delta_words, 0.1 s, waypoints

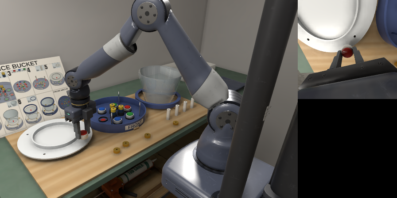R -230 502 743, 0 100 -1, 54 1 84, 36. Base. Camera 583, 2 42 91, 100 -4 0

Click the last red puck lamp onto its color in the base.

R right 22 up 17 away 117 ccw 8 close 36 B501499500
